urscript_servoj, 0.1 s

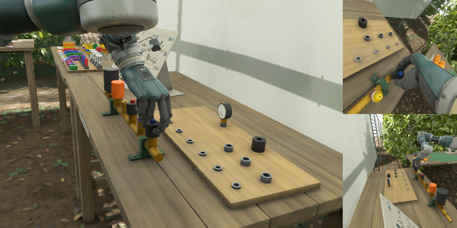R joints 110 50 -115 127 -106 105 -34, 436 -221 102, 0 0 -100, 30 -95 -1, 26, tips 14 26 124, 23 67 125, 6 67 125, -10 41 58, -21 40 52. Torso joints 663. Base. Camera 143 -802 369, 48 81 -34, 87 -49 4
servoj([1.9112, 0.8748, -2.0139, 2.2167, -1.8558, 1.8410, -0.5944])
rq_move(185)
set_thumb([0.014, 0.026, 0.124])
set_index([0.023, 0.067, 0.125])
set_middle([0.006, 0.067, 0.125])
set_ring([-0.010, 0.041, 0.058])
set_little([-0.021, 0.040, 0.052])
set_torso([0.663])
set_base([0.000, 0.000, 0.0000])

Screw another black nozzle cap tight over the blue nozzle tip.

servoj([1.9627, 0.7513, -2.0975, 2.0193, -1.5353, 1.8741, -0.1974])
rq_move(225)
set_thumb([0.017, 0.048, 0.118])
set_index([0.022, 0.056, 0.122])
set_middle([0.005, 0.057, 0.121])
set_ring([-0.010, 0.042, 0.057])
set_little([-0.021, 0.041, 0.052])
set_base([0.000, 0.000, -0.0004])
